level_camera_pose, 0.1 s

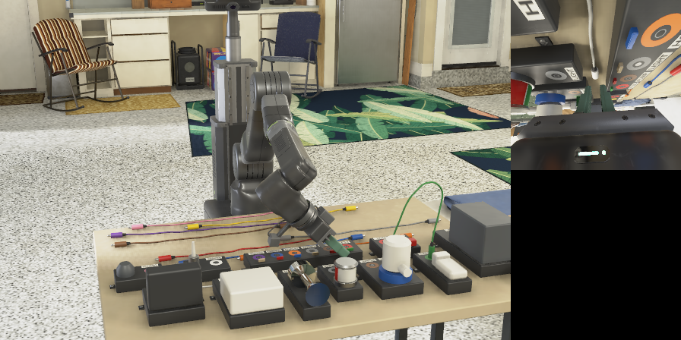R 192 659 1486, 67 71 19, -27 0 96, 16. Base. Camera 710, 0 30 96, 100 1 0
R548665621567571519473500596016 B500500500

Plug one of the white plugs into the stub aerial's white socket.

R548666621568571518474501597016
